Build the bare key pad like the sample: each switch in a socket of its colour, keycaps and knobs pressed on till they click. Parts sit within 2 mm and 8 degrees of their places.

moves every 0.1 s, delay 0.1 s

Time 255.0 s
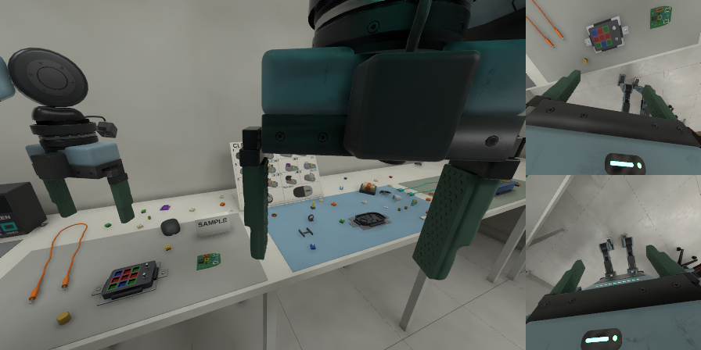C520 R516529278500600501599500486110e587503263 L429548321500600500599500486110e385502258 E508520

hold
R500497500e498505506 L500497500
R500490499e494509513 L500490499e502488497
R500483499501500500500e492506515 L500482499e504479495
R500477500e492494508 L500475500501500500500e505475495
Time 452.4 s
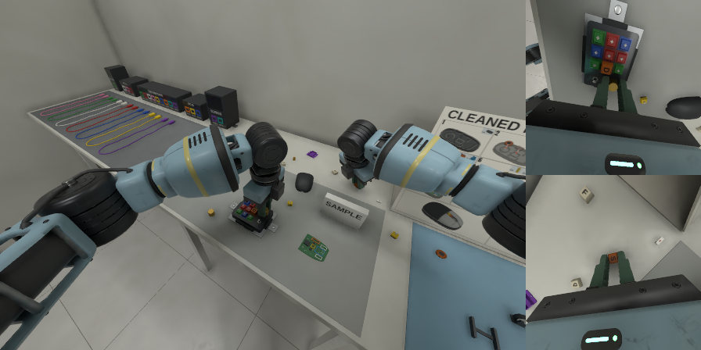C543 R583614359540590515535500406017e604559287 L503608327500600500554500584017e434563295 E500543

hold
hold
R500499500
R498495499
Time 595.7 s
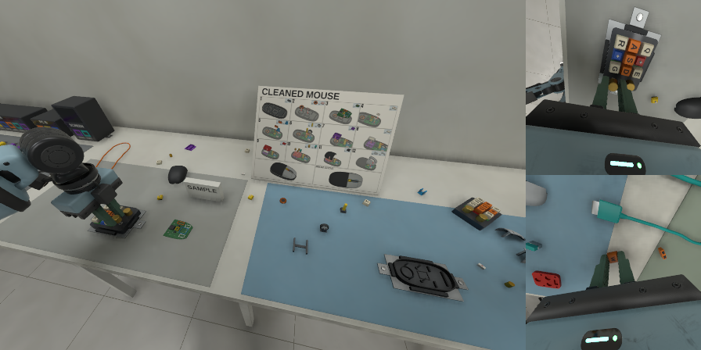C543 R692616278500600500595500532017e649544215 L407606318500600499517501599017e367556253 E500543

hold
L500500500500500500492
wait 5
L501501500
L501505500
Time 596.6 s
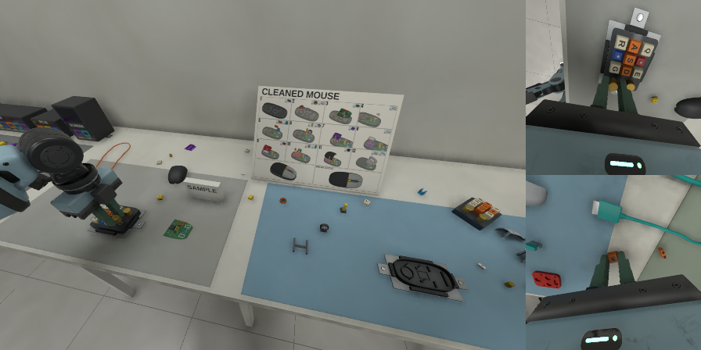C543 R692616278500600500595500532017e649544215 L407606318500600499517501599017e367556253 E500543

L501508500
L500506500
hold
hold
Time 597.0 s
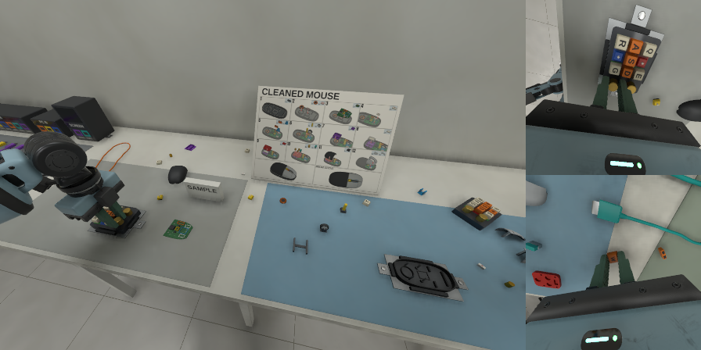C543 R692616278500600500595500532017e649544215 L407608318500600499517501599017e367557253 E500543

hold
hold
hold
hold
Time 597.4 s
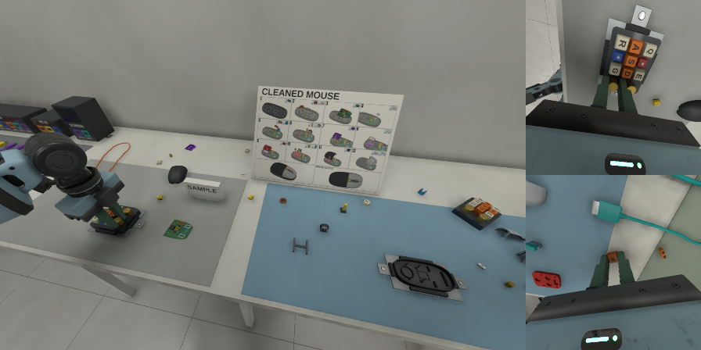C543 R692616278500600500595500532017e649544215 L407608318500600499517501599017e367557252 E500543

R502496500
R503493499
R505495489
R507498478
R508500473e500496481
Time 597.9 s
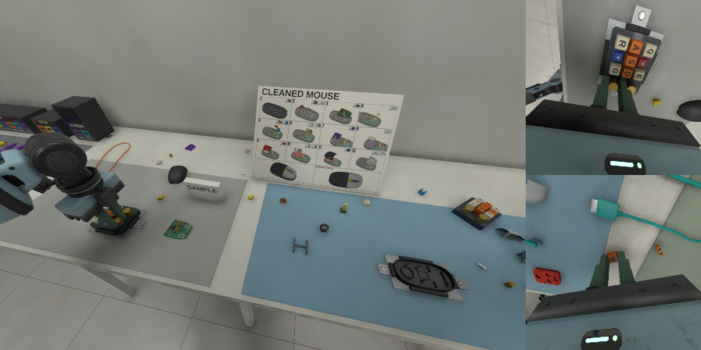C543 R694614276500600500595500533017e649544214 L407608318500600499517501599017e367557252 E500543

R507500475e499498482
R504503486
R502506495
R501507500
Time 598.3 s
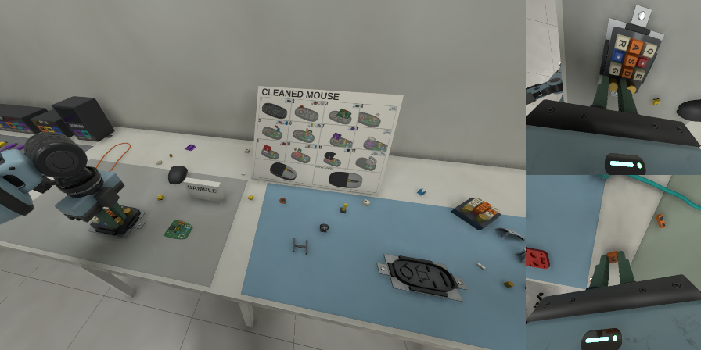C543 R696615267500600500595500532017e649543208 L407608318500600499517501599017e367557253 E500543

R500506500
hold
hold
hold
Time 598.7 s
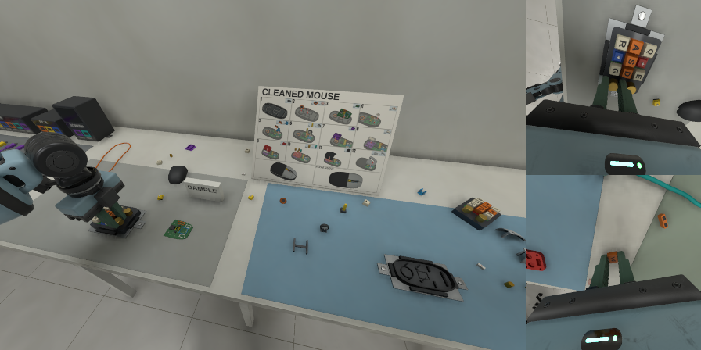C543 R697616266500600500595500532017e649543208 L407608318500600499517501599017e367557253 E500543

hold
hold
R499502500
R499500500
hold
R500500500500500500515
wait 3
